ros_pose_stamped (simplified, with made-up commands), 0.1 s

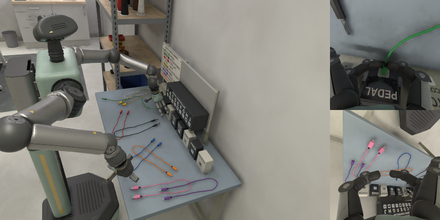R 264 -449 157, 28 26 -92, -52 85 8, 18, tips 0 -19 129, 23 100 131, 0 17 130, -23 100 131. L 664 153 33, 24 -7 -97, -4 100 -9, 12, tips 0 15 129, 23 -103 129, 0 -15 130, -23 -103 128. Base. Camera 99 -1102 1020, 36 73 -59, 92 -39 8
right_pose: {position: {x: 0.2636, y: -0.4488, z: 0.1566}, orientation: {x: -0.259, y: 0.946, z: 0.089, w: 0.172}}
right_gripper: {position: 0.0179}
right_thumb: {thumb_x: 0.0000, thumb_y: -0.0188, thumb_z: 0.1288}
right_index: {index_x: 0.0230, index_y: 0.1003, index_z: 0.1313}
right_middle: {middle_x: 0.0000, middle_y: 0.0168, middle_z: 0.1302}
right_ring: {ring_x: -0.0230, ring_y: 0.1003, ring_z: 0.1313}
left_pose: {position: {x: 0.6637, y: 0.1533, z: 0.0334}, orientation: {x: -0.026, y: 0.992, z: -0.040, w: 0.119}}
left_gripper: {position: 0.0123}
left_thumb: {thumb_x: 0.0000, thumb_y: 0.0152, thumb_z: 0.1288}
left_index: {index_x: 0.0230, index_y: -0.1031, index_z: 0.1288}
left_middle: {middle_x: 0.0000, middle_y: -0.0148, middle_z: 0.1301}
left_ring: {ring_x: -0.0230, ring_y: -0.1033, ring_z: 0.1283}
base: {forward: 0.0000, left: 0.0000, turn_left: 0.000}

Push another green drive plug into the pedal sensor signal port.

right_pose: {position: {x: 0.2637, y: -0.4488, z: 0.1566}, orientation: {x: -0.259, y: 0.946, z: 0.089, w: 0.172}}
right_gripper: {position: 0.0183}
right_thumb: {thumb_x: 0.0000, thumb_y: -0.0184, thumb_z: 0.1286}
right_index: {index_x: 0.0230, index_y: 0.1032, index_z: 0.1285}
right_middle: {middle_x: 0.0000, middle_y: 0.0168, middle_z: 0.1306}
right_ring: {ring_x: -0.0230, ring_y: 0.1032, ring_z: 0.1285}
left_pose: {position: {x: 0.6652, y: 0.1533, z: 0.0330}, orientation: {x: -0.030, y: 0.992, z: -0.039, w: 0.118}}
left_gripper: {position: 0.0238}
left_thumb: {thumb_x: 0.0000, thumb_y: 0.0217, thumb_z: 0.1292}
left_index: {index_x: 0.0230, index_y: -0.1029, index_z: 0.1290}
left_middle: {middle_x: 0.0000, middle_y: -0.0182, middle_z: 0.1307}
left_ring: {ring_x: -0.0230, ring_y: -0.1027, ring_z: 0.1289}
